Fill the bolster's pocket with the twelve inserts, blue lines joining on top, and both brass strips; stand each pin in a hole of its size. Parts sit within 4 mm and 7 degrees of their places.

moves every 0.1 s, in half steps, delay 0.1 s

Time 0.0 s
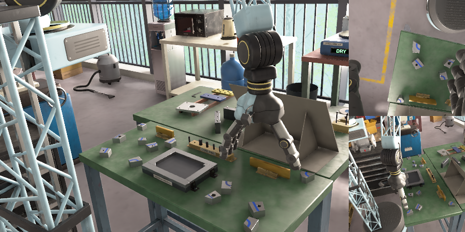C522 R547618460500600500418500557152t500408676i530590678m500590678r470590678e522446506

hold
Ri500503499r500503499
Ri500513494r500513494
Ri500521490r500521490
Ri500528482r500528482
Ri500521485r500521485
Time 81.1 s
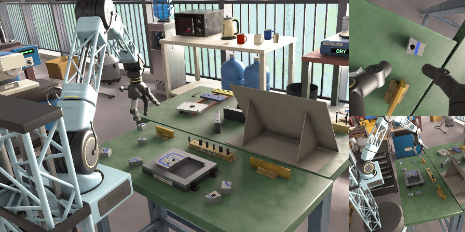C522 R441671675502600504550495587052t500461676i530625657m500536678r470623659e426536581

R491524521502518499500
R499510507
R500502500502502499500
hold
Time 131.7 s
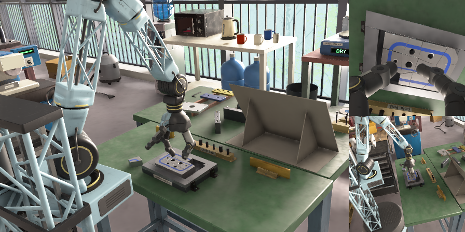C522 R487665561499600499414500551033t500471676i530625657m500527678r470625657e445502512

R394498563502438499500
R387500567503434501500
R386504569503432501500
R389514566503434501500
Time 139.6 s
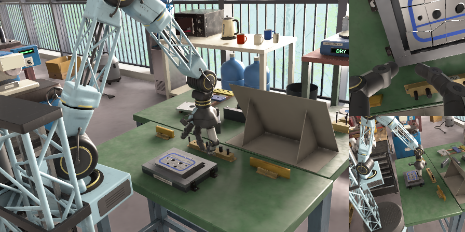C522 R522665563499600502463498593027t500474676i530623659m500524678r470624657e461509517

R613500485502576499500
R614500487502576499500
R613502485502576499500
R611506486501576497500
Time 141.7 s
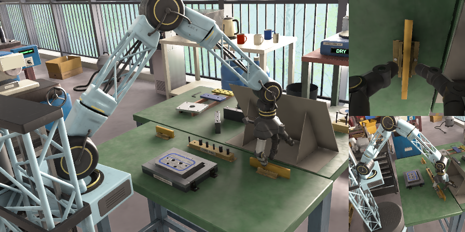C522 R575677553503600503569496572027t500474676i530623659m500524678r470624657e491531529

R501512497m500495500
R500504500t500505500m500495500
Rt500505500m500495500
Rt500505500m500495500
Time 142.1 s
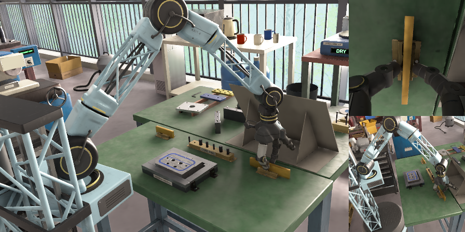C522 R575680553503600503569496572017t500478676i530622660m500519678r470624657e491532529

Rt500505500m500495500
Rt500501500m500495500
Rt500499500m500498500
Rt500509496i500501499m500487494r500499501
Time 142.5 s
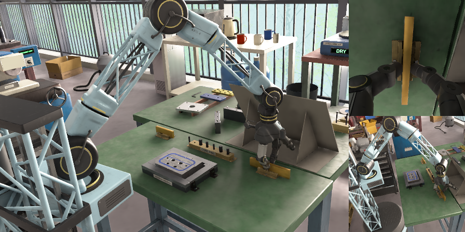C522 R575680553503600503569496572010t500481676i530622660m500514679r470624657e491532529

Rt500518492i500498502m500475487r500495504
R499498498t500525488i500494505m500466480r500491507
R499486498i500492506m500467482r500491507
R498470501i500491507r500492506
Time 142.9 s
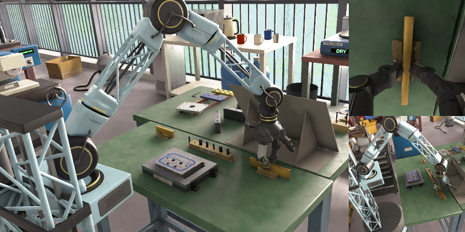C522 R575679553503600503569496572006t500483675i530616665m500513677r470617663e491532529

R491446504i500494505r500492506
R477424507i500497502m500467481r500492505
R455424517r500492505
R431440527i500498501r500492505
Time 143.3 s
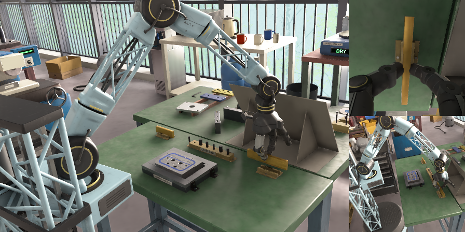C522 R570666555503600504570495572006t500483675i530609670m500513678r470607670e482524527

R405466537i500497502r500492505
R388484542
R380494545i500496502
R378496546i500498501
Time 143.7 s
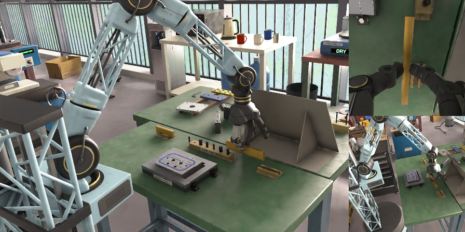C522 R547662563503600504569495572006t500483675i530606672m500513678r470600674e466515528

R378494544
R378494544i500497501r500499500
R378498546
R382502545
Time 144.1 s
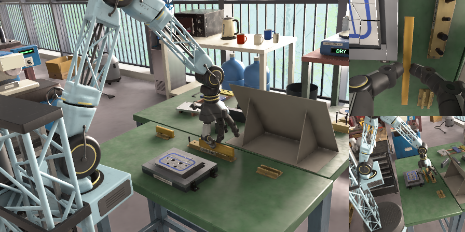C522 R523662571504600503570495572006t500483675i530602673m500513678r470599675e455510528

R397506539i500496502r500498501
R415510531i500495502r500497501
R442508522
R465504515
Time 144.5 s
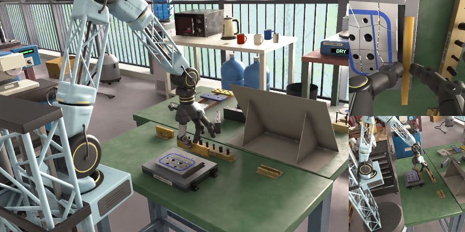C522 R501665579503600503569496572006t500483675i530597675m500513678r470596676e444507529

R484498504i500498501r500499500
hold
hold
hold
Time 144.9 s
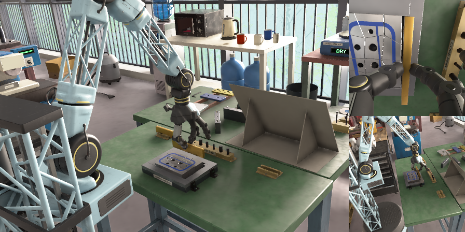C522 R499666580503600503570496572006t500483675i530595676m500513678r470595676e443506529

hold
R502506499503500501500
R504516498506500504500e517508510
R500522496e516508513
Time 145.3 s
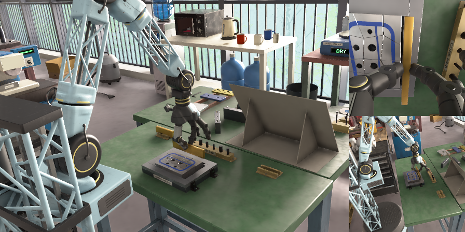C522 R499668580501600505570495572006t500483675i530595676m500513678r470595676e445507531

R496518495e513508510
R496510495e506506504
R497504497
R497504499
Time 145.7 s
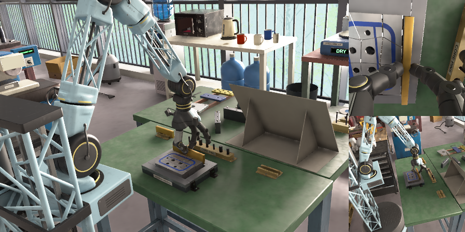C522 R499672579501600506570495572006t500483675i530595676m500513678r470595676e447508532

R498504501
R497502503
R495500504
R495496504
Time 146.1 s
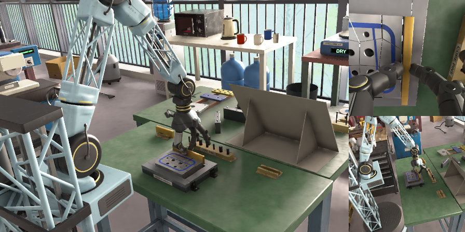C522 R498673579501600506570495572006t500483675i530595676m500513678r470595676e447509533

R495496504
R498496501
hold
R501496497
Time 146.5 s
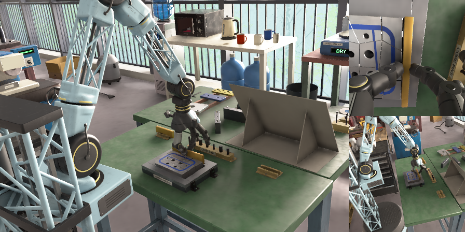C522 R498673580501600506570495572006t500483675i530595676m500513678r470595676e447509534

R503496497
R503496497
hold
hold
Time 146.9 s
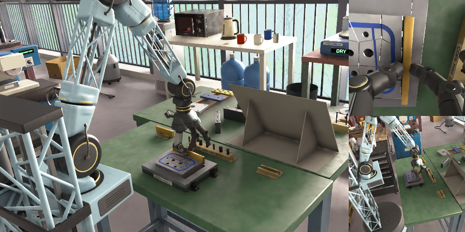C522 R498673579501600506570495572006t500483675i530595676m500513678r470595676e448509534

hold
R500494500
hold
R501494497
R504494494
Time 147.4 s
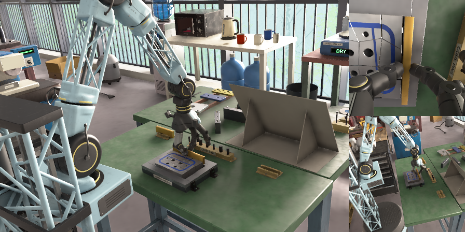C522 R498673579501600506570495572006t500483675i530595676m500513678r470595676e448509533

R506494493
R504494494
R503496497
R501496497
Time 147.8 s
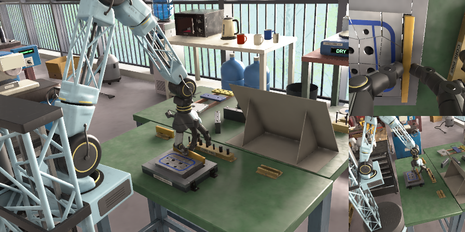C522 R499673579501600506570495572006t500483675i530595676m500513678r470595676e448509533

R498498501
R497498503
hold
hold
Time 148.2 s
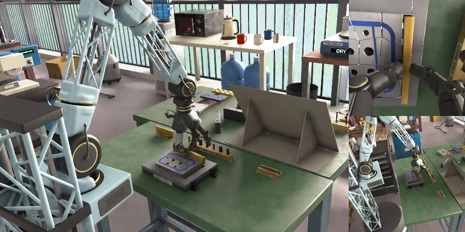C522 R499673579501600506570495572006t500483675i530595676m500513678r470595676e448509533

hold
R499500498t500511495m500482492
Rt500501500m500499500
R500496500t500499500m500501500
